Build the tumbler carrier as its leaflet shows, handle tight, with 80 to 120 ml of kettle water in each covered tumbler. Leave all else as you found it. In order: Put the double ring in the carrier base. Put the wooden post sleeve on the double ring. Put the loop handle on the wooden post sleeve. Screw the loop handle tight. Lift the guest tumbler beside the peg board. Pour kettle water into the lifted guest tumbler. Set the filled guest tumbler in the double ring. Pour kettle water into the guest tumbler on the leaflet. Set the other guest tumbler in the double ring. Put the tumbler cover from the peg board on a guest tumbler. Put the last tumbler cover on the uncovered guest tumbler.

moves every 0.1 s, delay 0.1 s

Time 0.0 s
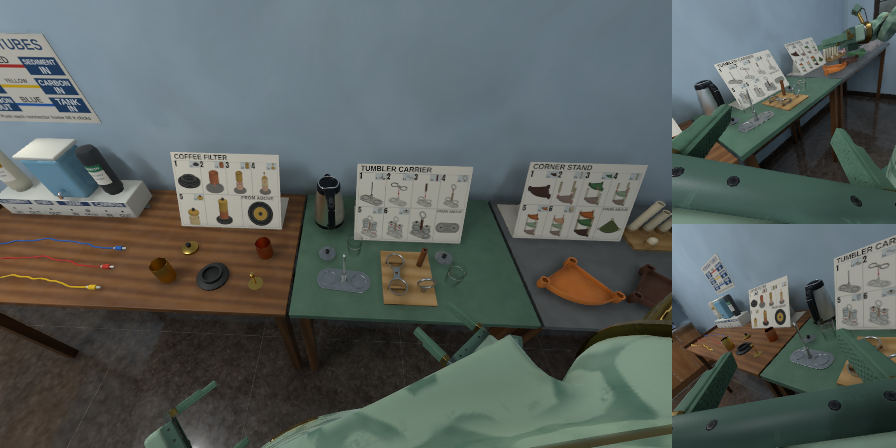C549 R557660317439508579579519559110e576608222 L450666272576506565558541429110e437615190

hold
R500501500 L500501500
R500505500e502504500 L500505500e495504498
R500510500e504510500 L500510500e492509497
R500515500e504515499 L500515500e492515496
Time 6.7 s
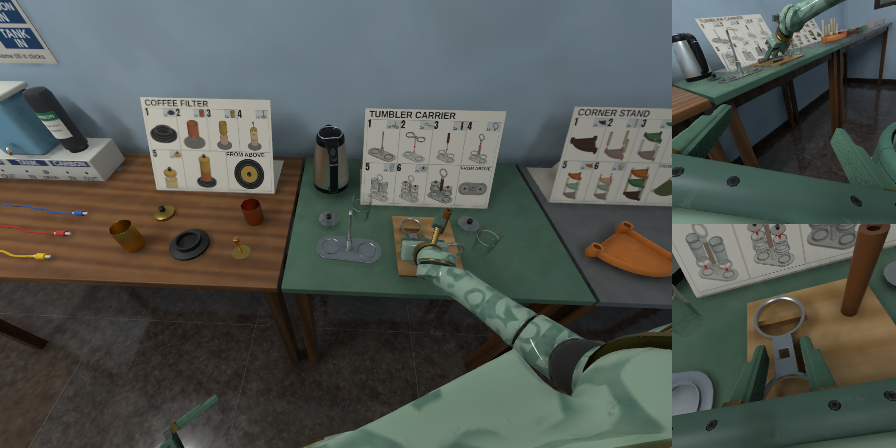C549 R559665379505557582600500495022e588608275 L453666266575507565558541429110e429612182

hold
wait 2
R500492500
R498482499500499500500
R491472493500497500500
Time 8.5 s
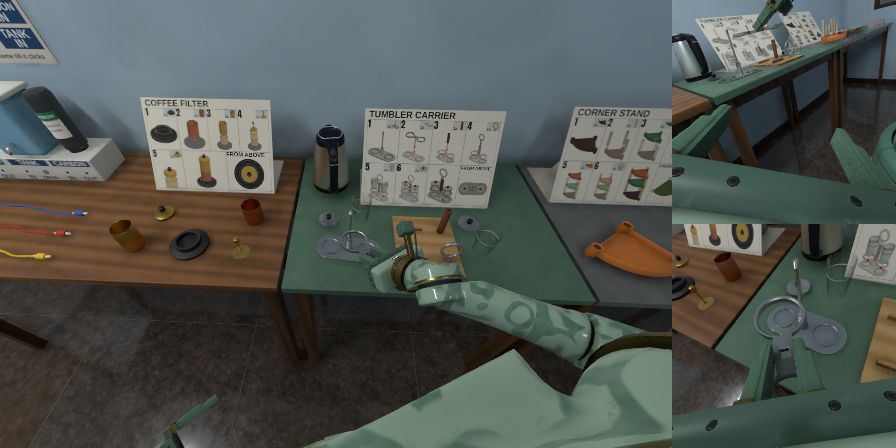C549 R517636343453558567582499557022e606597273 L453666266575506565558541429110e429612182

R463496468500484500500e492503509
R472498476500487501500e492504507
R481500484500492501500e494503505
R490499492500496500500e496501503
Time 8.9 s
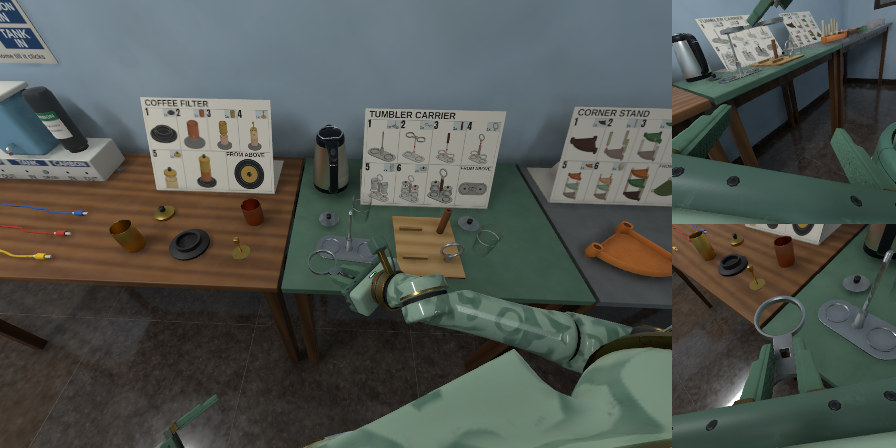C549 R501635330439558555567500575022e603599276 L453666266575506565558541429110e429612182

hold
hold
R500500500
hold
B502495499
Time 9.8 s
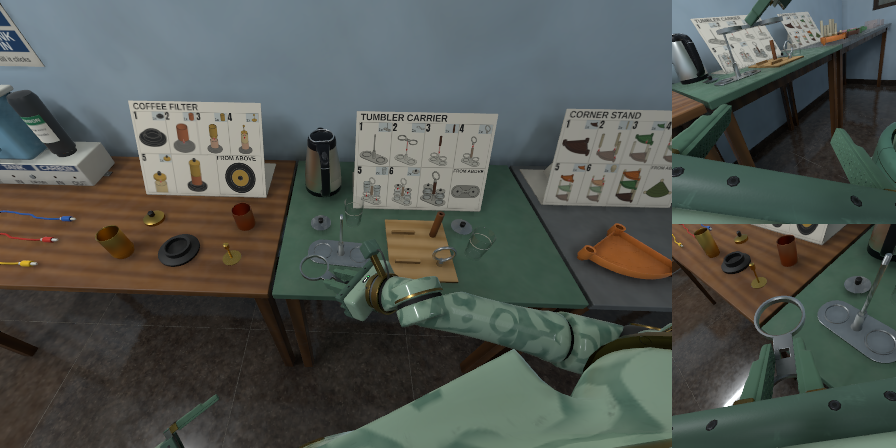C549 R499635328438558553564499577022e600599276 L453666266576506565558540429110e428612181

B516450487
B518445485
B518440483
B519437482
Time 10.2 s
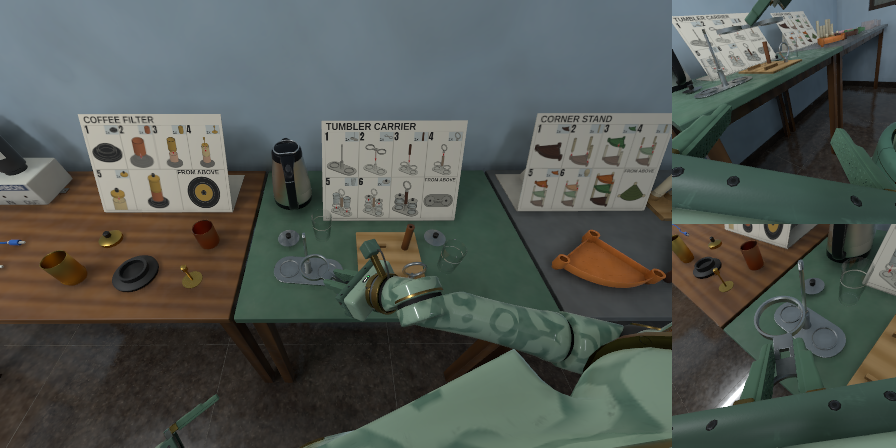C549 R499635328437558552564499577022e599599275 L453666266575506565558540429110e427612179

B520436482
B520436483
B519439483
B517444484
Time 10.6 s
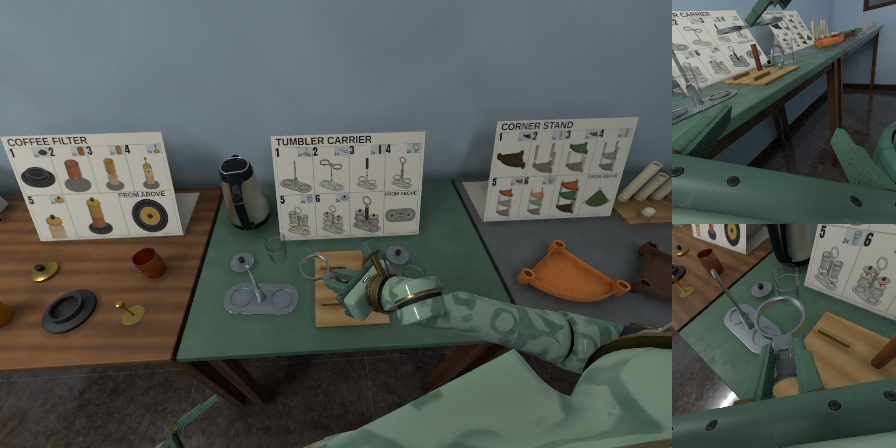C549 R499635328437558552564500577022e598599275 L453666266575507565558540429110e426612179

B516450486
B514457488
B511465491
B508475493
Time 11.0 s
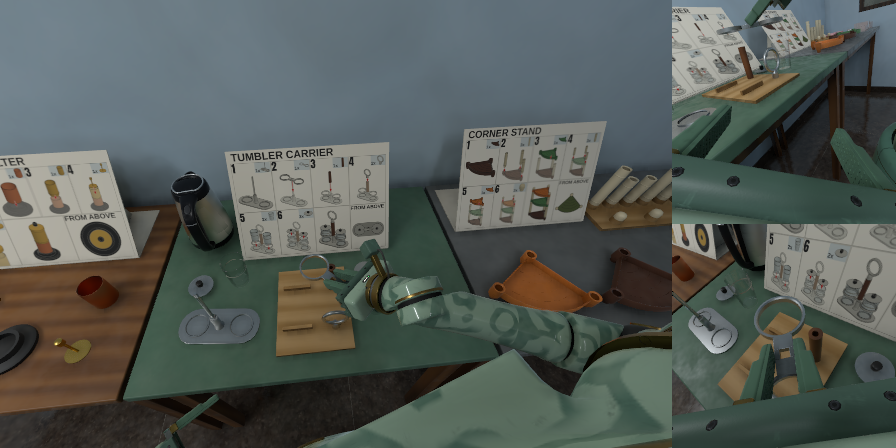C549 R499635328437558552564500577022e600599275 L453666266575507565558540429110e427612180

B505485496
hold
hold
hold
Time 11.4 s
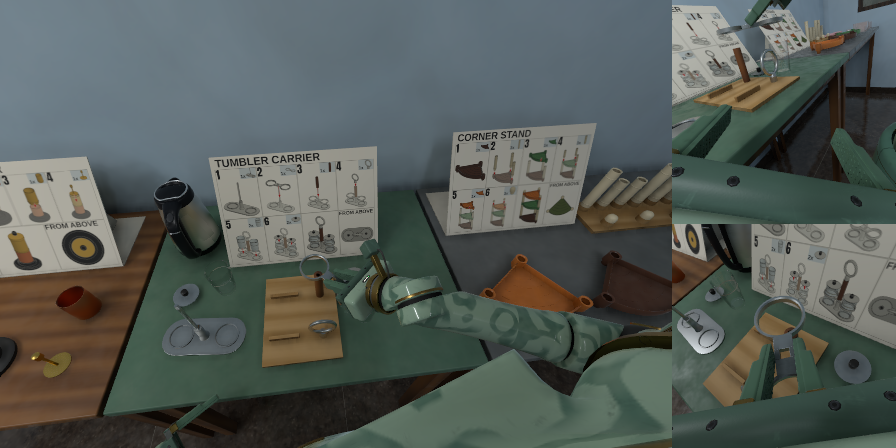C549 R499635328437558552564500577022e601599277 L453666266575507565558540429110e429612182

hold
hold
hold
hold
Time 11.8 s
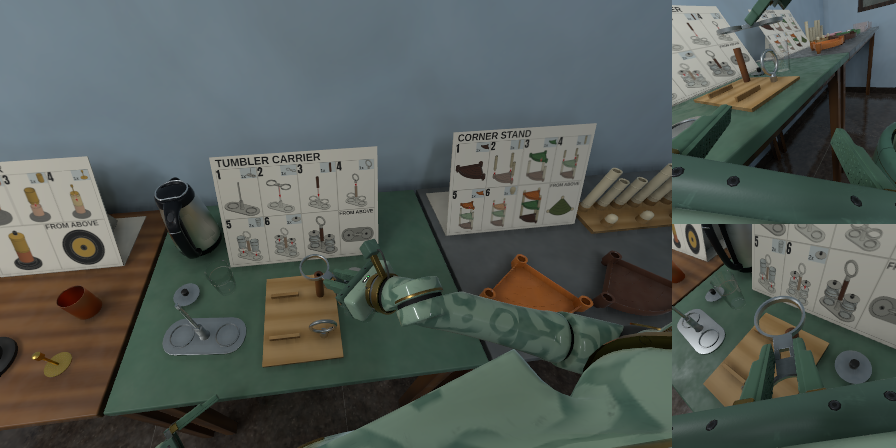C549 R499635328437558552564500577022e601599277 L453666266575507565558541429110e429612182

Re501497504
Re504490517
Re506483528
Re505479531
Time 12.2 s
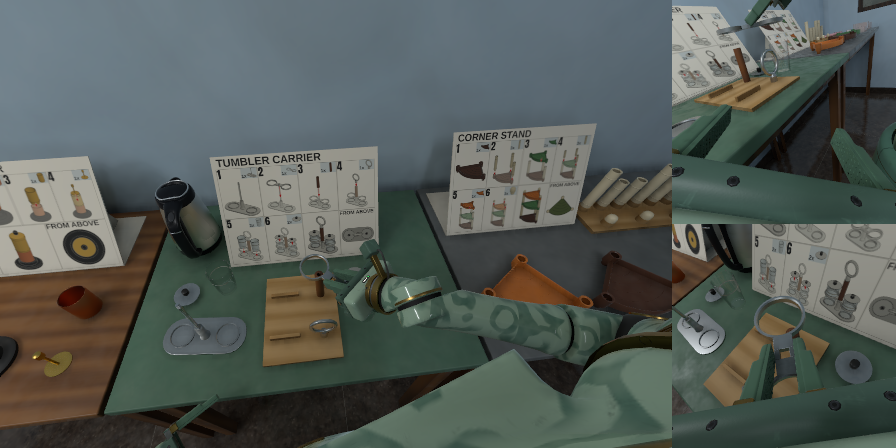C549 R499635328437558553564499577022e602597280 L453666266575506565558541429110e429612182

Re503478531
Re500478529
Re498479528
Re497480526
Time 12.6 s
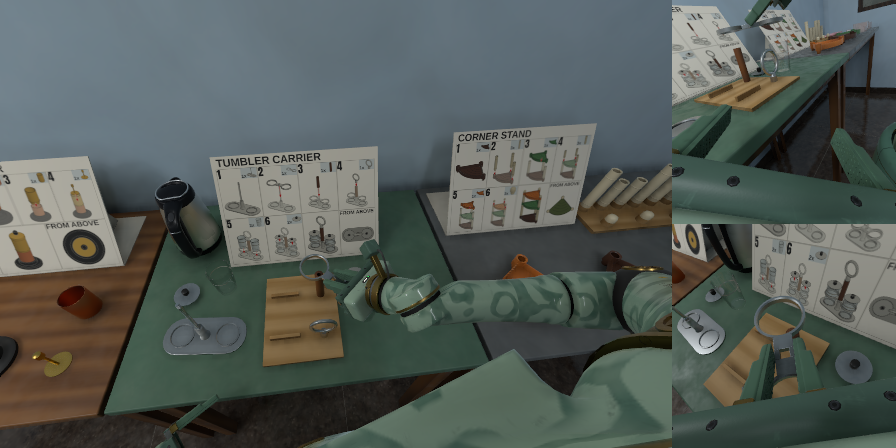C549 R499635328437557553564499577022e603589293 L453666266575507565558541429110e429612182

R500500499e495480525
Re493480524
Re492480523
Re491480523
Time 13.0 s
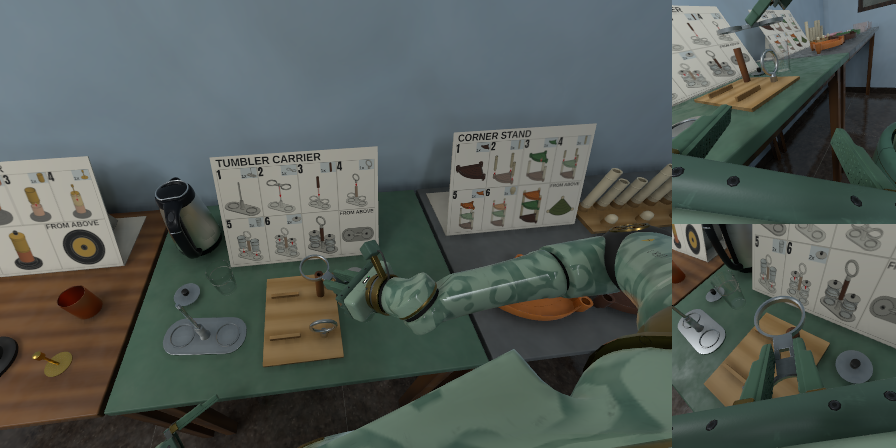C549 R499635328437557553564500577022e601580303 L453666266575507565558541429110e429612182

Re489480522
Re487480521
Re485479521
R501500500e483478521
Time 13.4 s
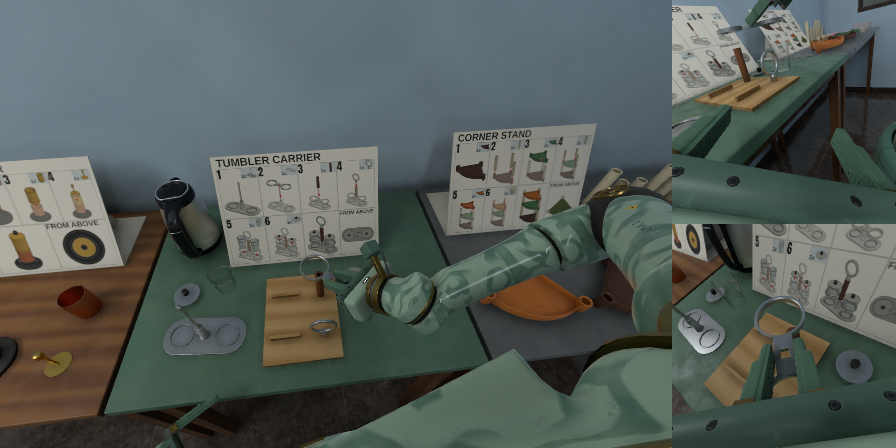C549 R499635328437557553564500577022e597572313 L453666266575507565558540429110e429612182

Re480478521
R500499501500500499500e483482516
R500499500e490491508
hold
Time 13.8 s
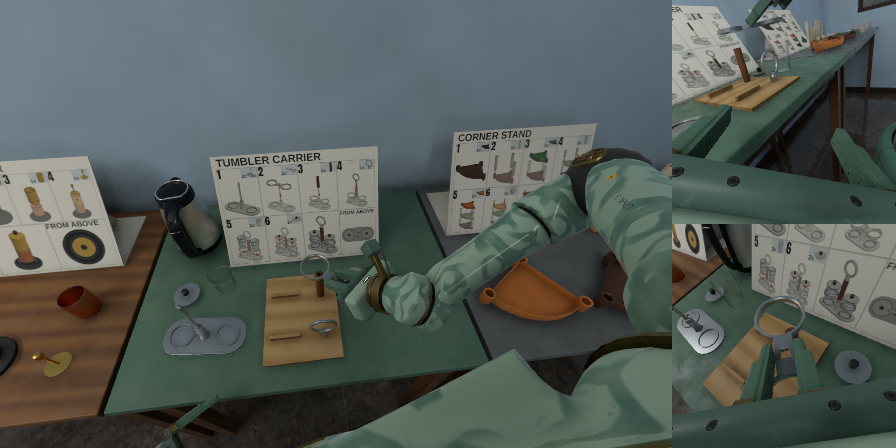C549 R499635328437557553564499577022e589563321 L453666266575507565558540429110e429612182

hold
hold
R491496496500497500500e498502500
R480492492500495500500e493505501
R468487487500492500500
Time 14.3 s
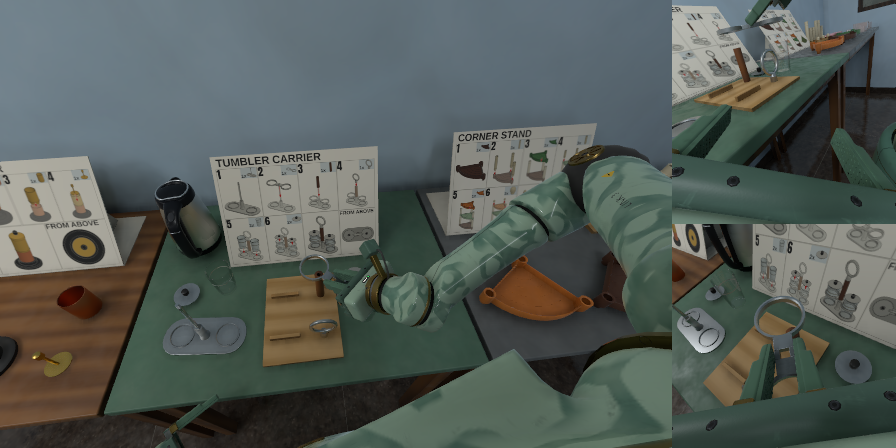C549 R497634327437558551563499578022e588562322 L453666266575507565558540429110e429612182

R458484483500489500500
R451482480500487500500
R449482479500486501500
R449484478500486501500e454489512
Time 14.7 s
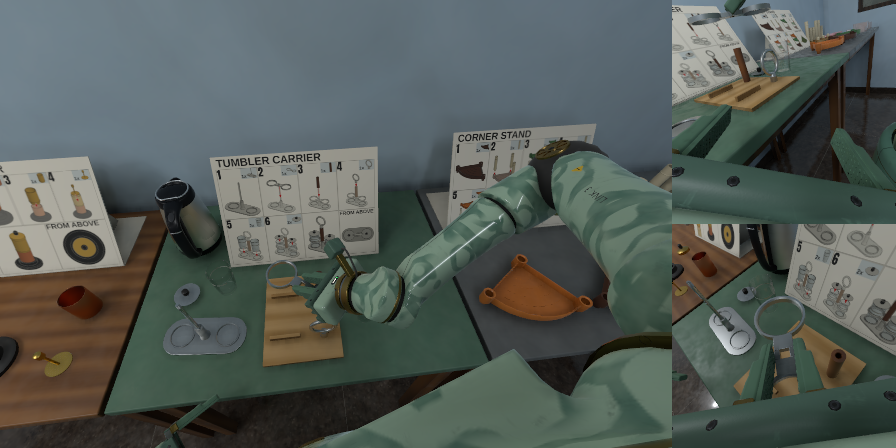C549 R480629321430558541550499586022e576562326 L453666266575507565558540429110e429612182

R448486478500487500500
R448489478500487500500
R447491477500486500500
R448493476500485500500
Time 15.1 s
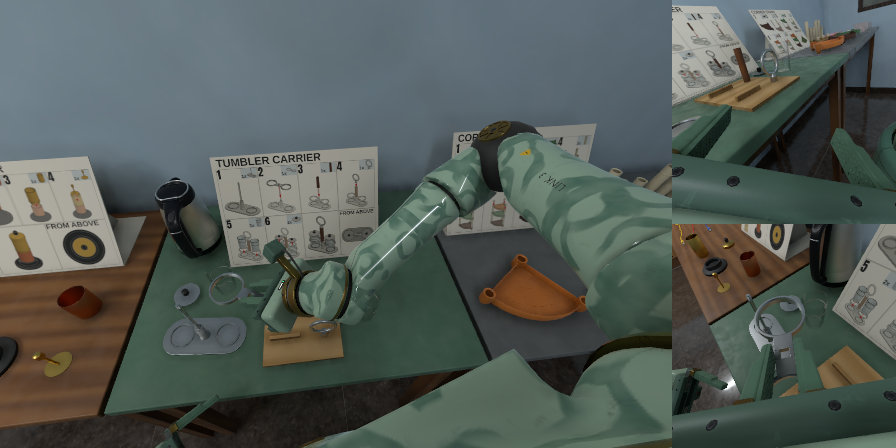C549 R457623311423558526532500595022e555558330 L453666266575507565558540429110e429612182

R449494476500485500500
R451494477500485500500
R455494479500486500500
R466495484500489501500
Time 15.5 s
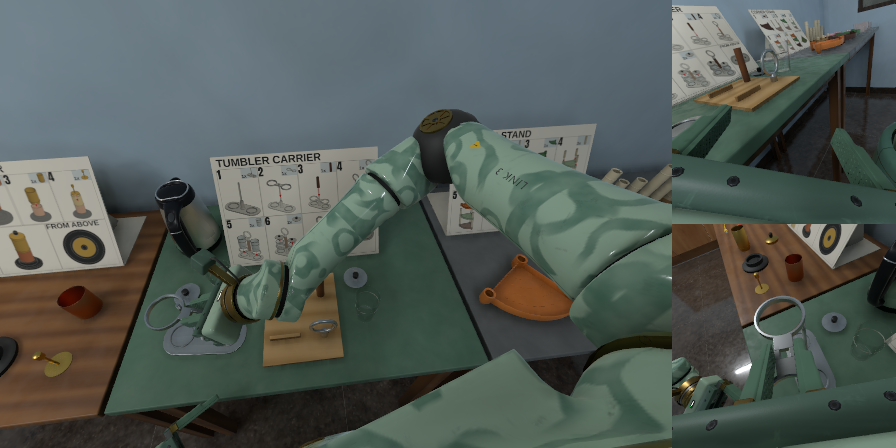C549 R435621301419558508510500600022e534553328 L453666266575507565558540429110e429612182

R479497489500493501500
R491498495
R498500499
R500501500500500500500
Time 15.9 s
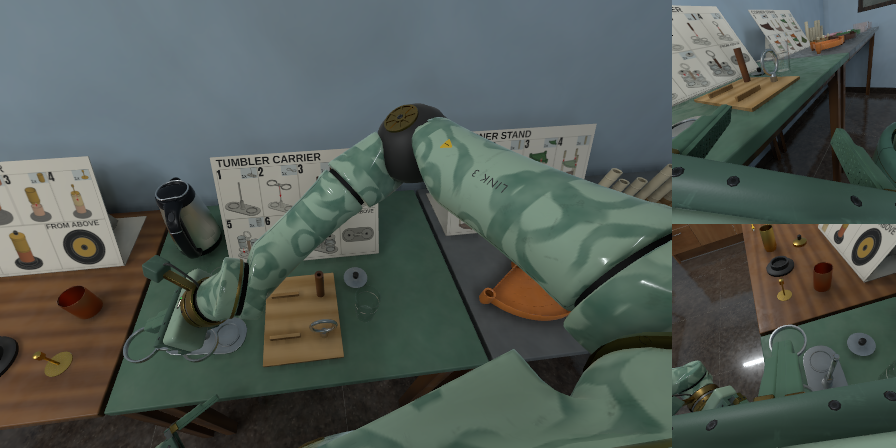C549 R424619296418557499498500600000e524550325 L453666266575507565558540429110e429612182

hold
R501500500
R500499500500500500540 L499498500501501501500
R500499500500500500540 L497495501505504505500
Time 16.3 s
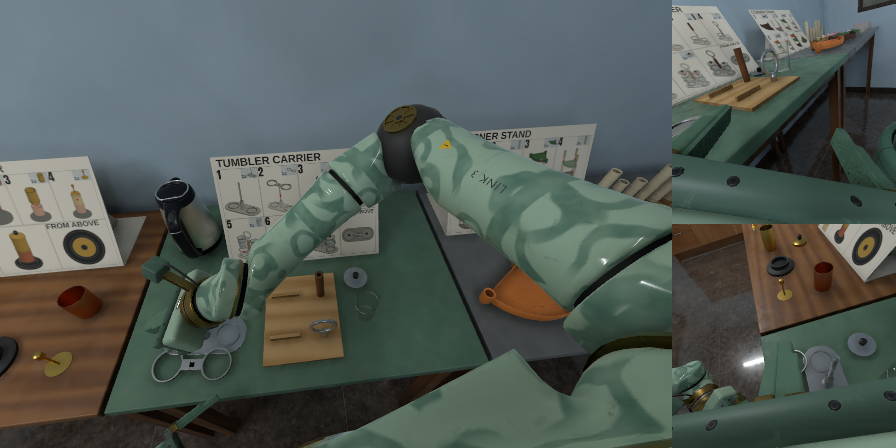C549 R424619296418557499498500600000e524550324 L453666266575507565558540429110e429612182

R500500500500500500540 L494491502511508511500
R500500500500500500511 L490486504516511515500
L488483505518514518500
L488483504519515520500
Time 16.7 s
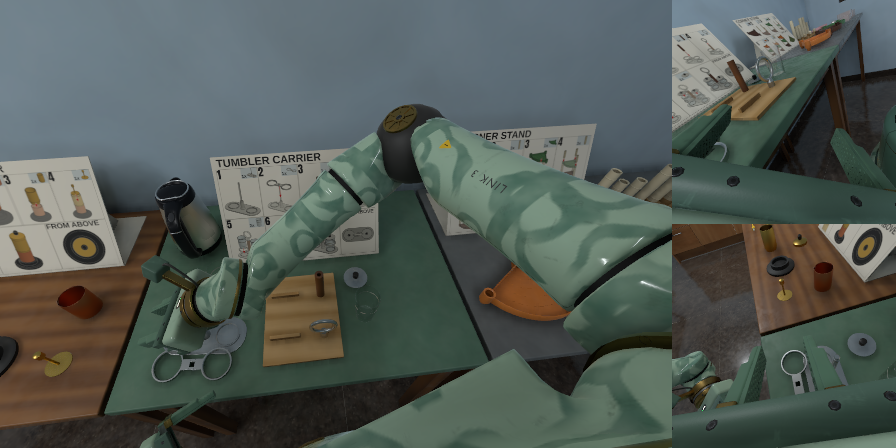C549 R423619296418557499498500600042e524550324 L450662267581508558543558431110e425611183

L487483505520515519500
L487484505520515519500
L488484506520515519500
L488484506520515518500
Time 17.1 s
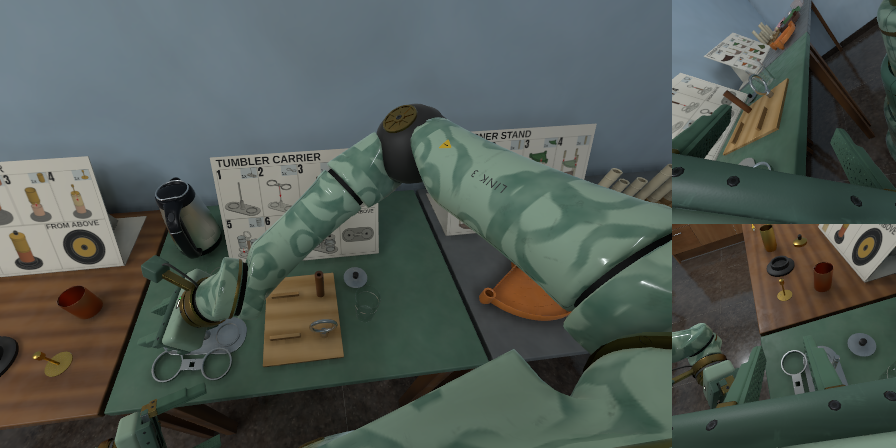C549 R423619296418557499498500600042e524550324 L445655269588519543508585447110e417610186

L488485507520515518500
L488485508520515518500e489497511
L488486508519516518500e490498511
L488486508519516518500
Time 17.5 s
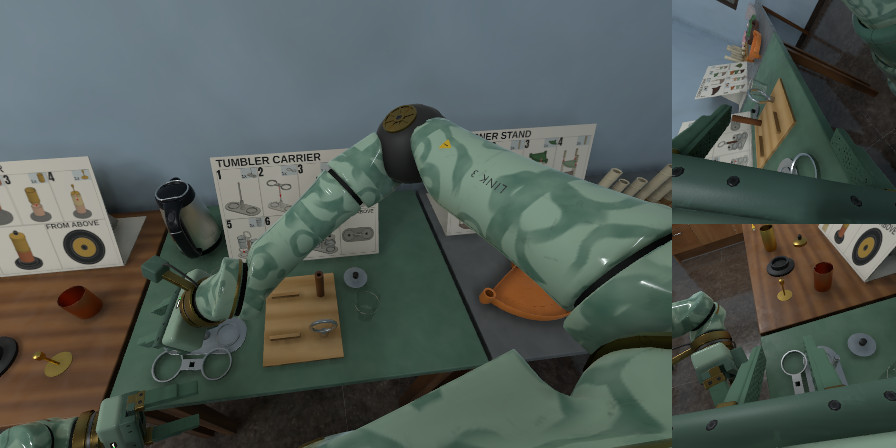C549 R423619296418557499498500600042e524550324 L440649272590532530474594477110e411608190

R501502499 L488485509520516518500
R503509499501500500500 L488485509520516518500
R506518499 L487486510519517518500
R509529499502499500500 L487486511518517518500
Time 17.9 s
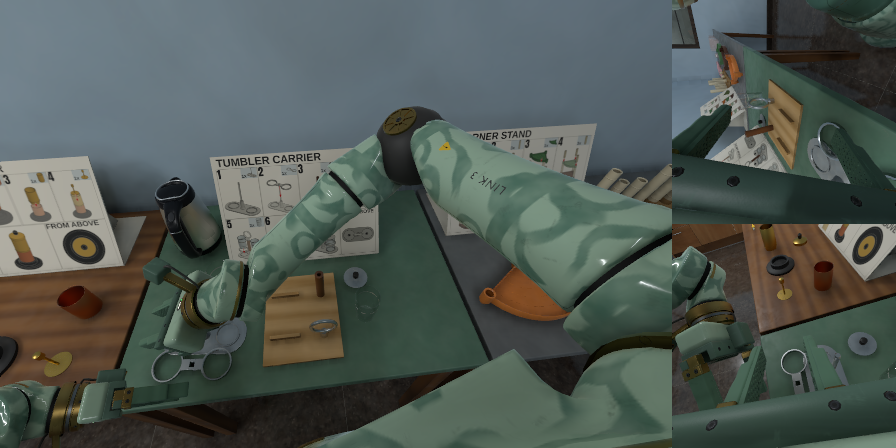C549 R424621295418557499498499600042e524552324 L434643276585549521448584515110e405606195

R512539499503499500500 L487485511518517518500e493497513
R514544498503499500500 L487485511519517518500
R515545498503499500500 L487485512518517518500
R514543498503499500500 L487485512517518518500
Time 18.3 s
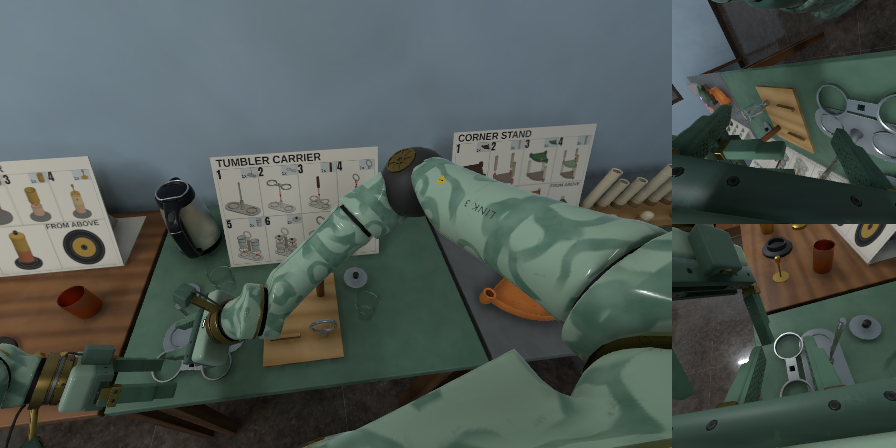C549 R428634295418558500497496600042e528565322 L429637280575564517437562547110e402605201

R512538498503499501500 L487485513517518518500
R509528498 L486484514517518519500e496498514
R506517499502500500500 L486483514516518519500e498498514
R503507500 L487483514516518520500
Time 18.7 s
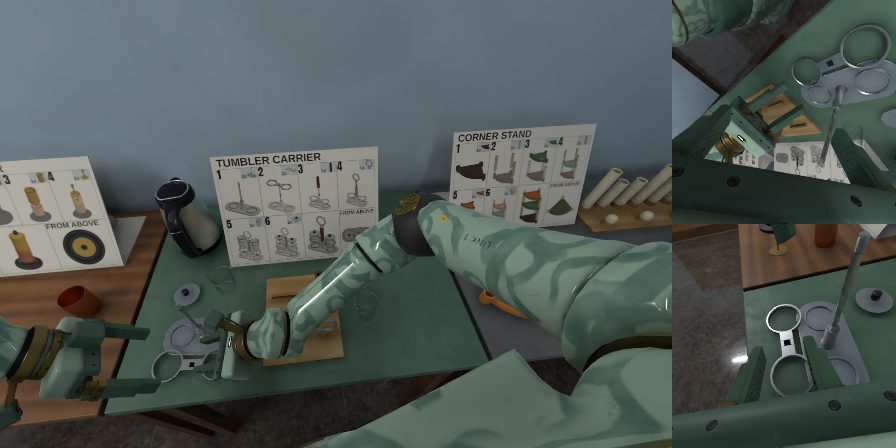C549 R434653294418557501495492600042e533580317 L422630286558579518444524579110e398603207

R501502500 L487483515516519520500
L487483515515519520500
L486482516514518520500e499498515
L486481517513518521500e501499516
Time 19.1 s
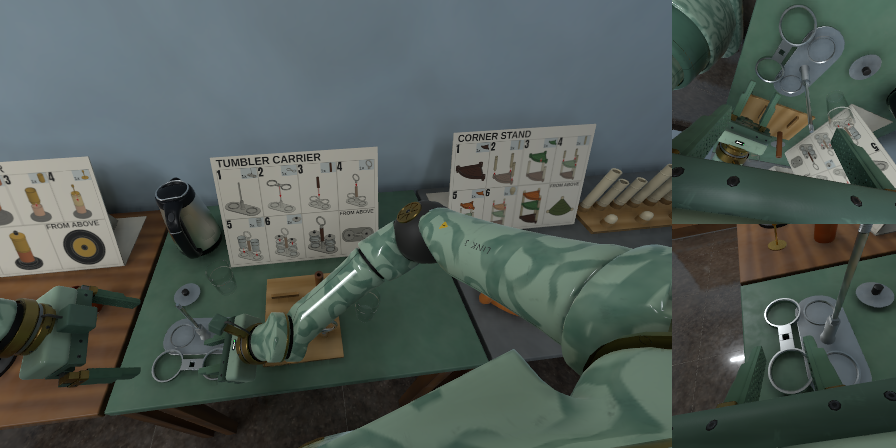C549 R434656294418557502495491599042e534581316 L417624292541588523464493593110e397601213

L487480517513518522500e501499515
L488480517513518522500e502499514
L488479517512518522500e503500514
L488478518511517523500e504500514
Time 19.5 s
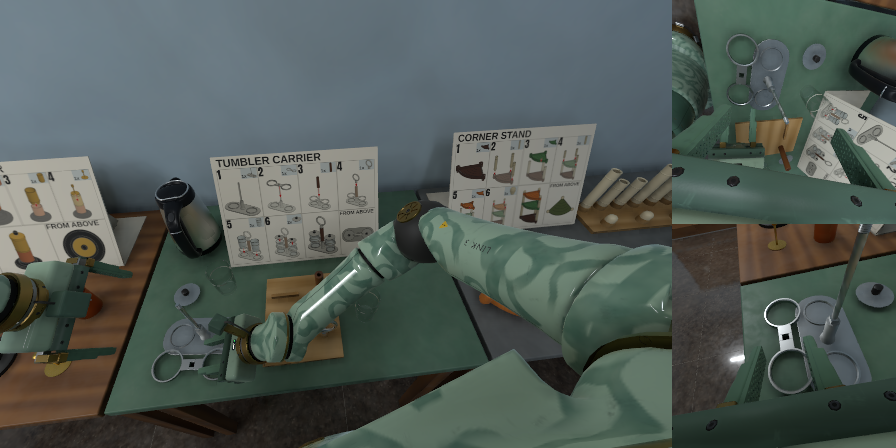C549 R434655294418557502495491599042e533581316 L410615301518592534502465594110e397601220

L488478518510517524500e504500514
L489477519510517524500
L490477519510516525500
L491476520509516526500
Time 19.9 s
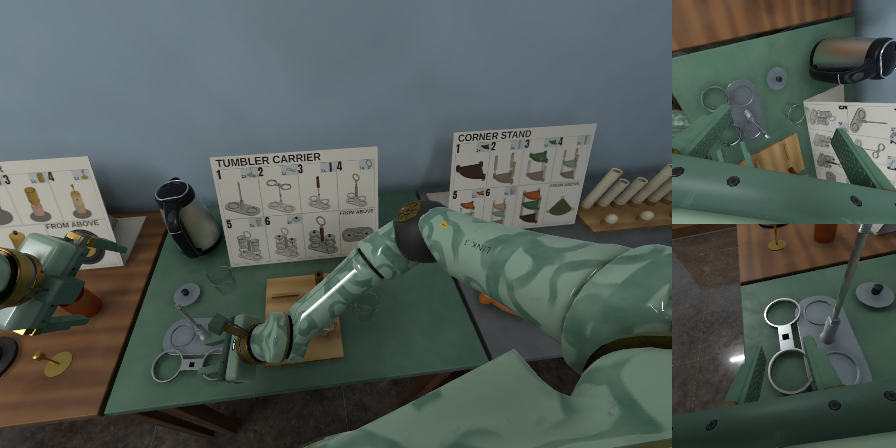C549 R434655294418557502495491599042e533581316 L405606309497588547540458581110e398600226

L492475520509515526500
L493475521508515526500e497494508
L494474522508515527500e495492508
L496474522508514527500e491490506
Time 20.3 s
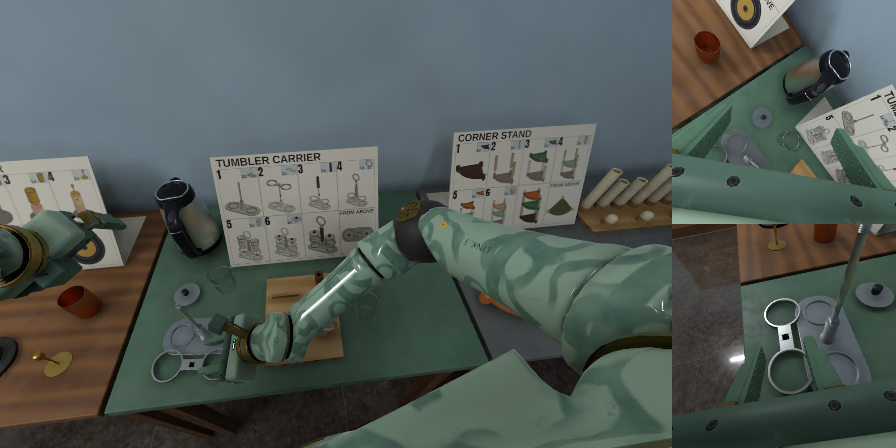C549 R434655294418557502495491599042e533581316 L401595318478576561572471563110e397598230

L497475520507512525500e490489504
L497480516506510520500e491490503
L498486511504507514500e492492501
L500493505502503507500
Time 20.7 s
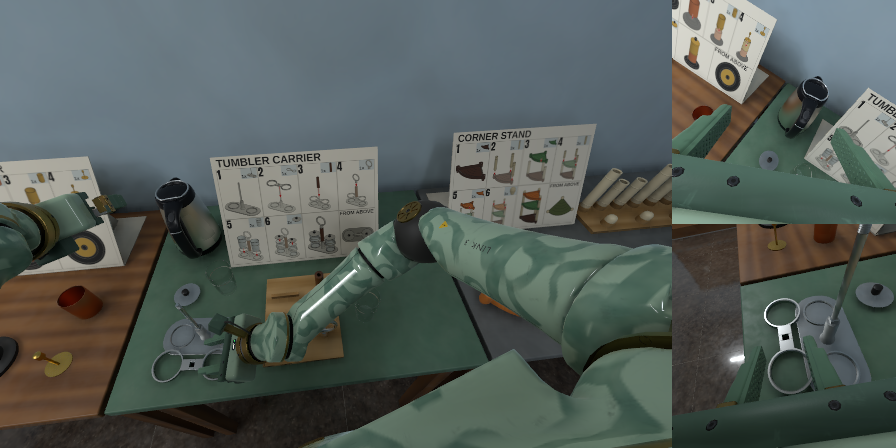C549 R434655294418557502495491599042e533581316 L399586327466559573589495546110e394593233

L500497501501501502500
hold
hold
R496505500
